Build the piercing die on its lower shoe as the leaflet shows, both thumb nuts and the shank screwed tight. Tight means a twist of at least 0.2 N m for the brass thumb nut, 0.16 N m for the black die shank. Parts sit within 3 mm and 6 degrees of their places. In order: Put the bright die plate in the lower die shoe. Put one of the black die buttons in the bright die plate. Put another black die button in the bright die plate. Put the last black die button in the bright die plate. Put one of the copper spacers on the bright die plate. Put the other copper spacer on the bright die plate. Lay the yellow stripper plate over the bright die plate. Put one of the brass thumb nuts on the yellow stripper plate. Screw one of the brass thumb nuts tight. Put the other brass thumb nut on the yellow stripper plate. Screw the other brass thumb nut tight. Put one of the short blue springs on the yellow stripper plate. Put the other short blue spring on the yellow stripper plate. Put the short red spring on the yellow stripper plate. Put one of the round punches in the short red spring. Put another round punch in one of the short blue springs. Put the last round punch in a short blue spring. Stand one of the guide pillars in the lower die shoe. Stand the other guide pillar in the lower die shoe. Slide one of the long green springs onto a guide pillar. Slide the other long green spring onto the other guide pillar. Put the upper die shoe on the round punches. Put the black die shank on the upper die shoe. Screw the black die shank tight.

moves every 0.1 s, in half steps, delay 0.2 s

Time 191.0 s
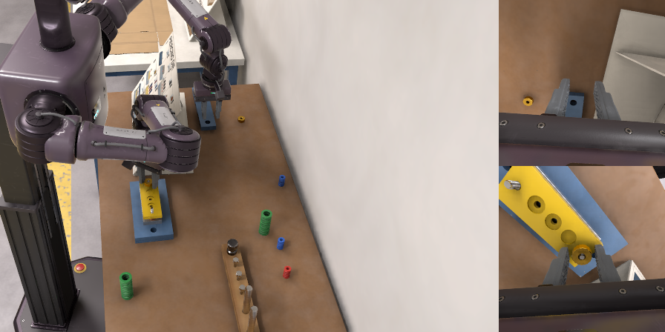C545 R449839556500600500405500531035e476742494 L492821617500600500402500479032e445724666

R498498498500386500500e500460520
R498500498500386500500
R498498498502388500500
R498498498502388500500e499484506
R498498498500386500500e500498500
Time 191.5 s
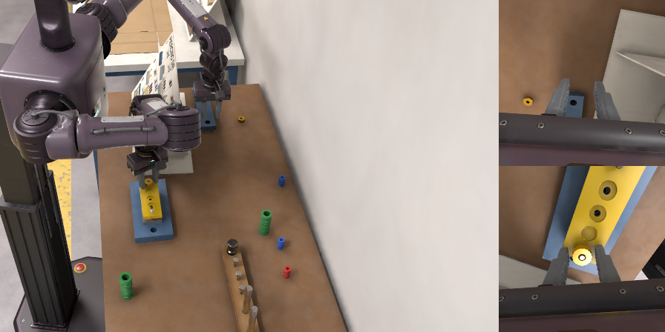C545 R449840556500600499428500430035e476732499 L492821617500600500402500479032e445724666

R498500498500386500500e500502500
R498498498502388500500e500504498
R498498498502388500500e500492500
R498500498500394500500e499494506
R498500498500436498500
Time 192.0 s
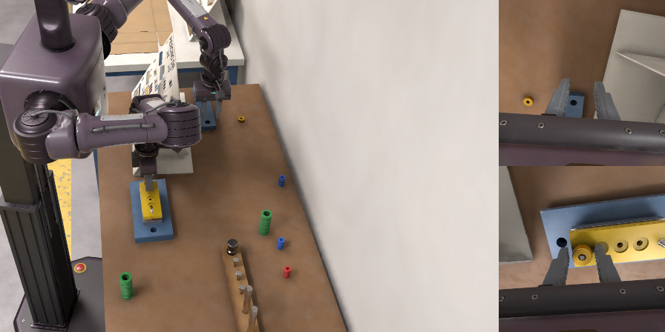C545 R449839556500600500538500408035e475729500 L492821617500600500402500479032e445724666

R496498498500478500500
hold
hold
R498500498502506500466
R498500498502516500500
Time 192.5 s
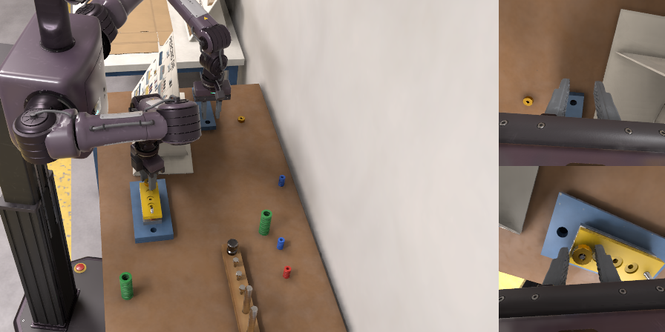C545 R449839556500600500564500423035e475728501 L492821617500600500402500479032e445724666

R498498498500554500500
R498498498500594500500
R498498500500610498500
R498498498498612500500
R498498498500612500500
